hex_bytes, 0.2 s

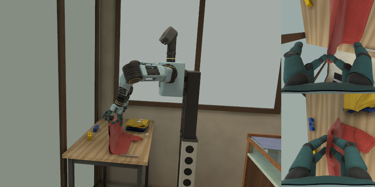R -152 423 1699, -30 85 44, 92 38 -11, 0, tips 19 -6 132, 19 10 132, -19 8 132, -19 -8 132. L -182 433 1418, -36 92 11, 93 37 -6, 112, tips 19 71 129, 19 -70 129, -19 -8 128, -19 8 128. Base. Camera 1450, 1 16 99, 100 -4 0

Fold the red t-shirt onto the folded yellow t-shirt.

8007FE7F9800800800FF1800800800800800800800800800800800800800800800800800800000800800800800800800800800800800800800800800800
